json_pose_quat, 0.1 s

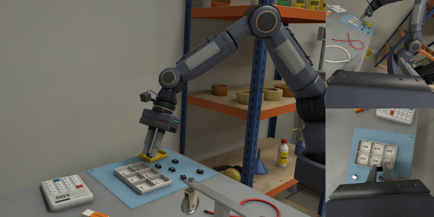R 491 -546 64, 44 1 -90, 3 -100 0, 17. L 409 40 221, -29 -87 -40, -91 12 40, 110. Camera 1115 14 414, -75 -62 -25, -64 77 2
{"right": {"position": [0.491, -0.546, 0.064], "rotation": [0.004, -0.974, -0.015, -0.227], "gripper": 0.017}, "left": {"position": [0.409, 0.040, 0.221], "rotation": [0.504, 0.630, -0.553, 0.210], "gripper": 0.110}}

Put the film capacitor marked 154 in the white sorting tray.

{"right": {"position": [0.531, -0.519, 0.064], "rotation": [-0.014, -0.972, 0.049, -0.229], "gripper": 0.000}}
